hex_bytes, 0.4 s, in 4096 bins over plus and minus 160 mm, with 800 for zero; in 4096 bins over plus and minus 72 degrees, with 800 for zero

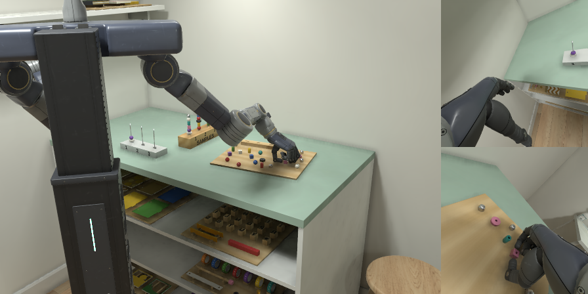R 243 677 1559, 3 100 -1, 96 -4 -27, 13, tips 17 27 106, 17 66 108, 6 44 75, -10 40 66, -22 39 59. L -641 465 1595, 0 100 0, 17 0 -99, 96, tips 15 12 123, 21 -106 124, 4 -106 125, -13 -107 122, -28 -104 102. Base. Camera 683, -1 36 93, 100 2 0

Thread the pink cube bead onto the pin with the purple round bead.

8047FD80D800800800F0380C8437FF80D7C38008008008008008008008008008007FF8047FE800800800000800800800800800800800800800800800800800800800800800800
